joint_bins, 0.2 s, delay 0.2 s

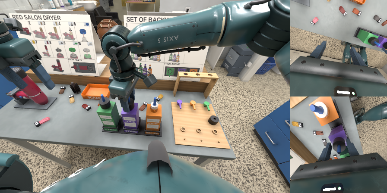R joints 111 -1 -101 92 -69 80 10, 365 88 161, 0 -1 -100, -98 19 -1, 47. L joints 123 79 -95 119 -70 110 -133, 331 351 256, 1 0 -100, 6 -100 0, 76. Torso joints 344. Base. Head 5 46. Camera 110 7 465, 69 6 -72, 9 -100 0

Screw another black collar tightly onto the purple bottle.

120 127 136 126 121 137 40 108 128 128 128 128 128 128 128 177 128 128 128 128 128 128
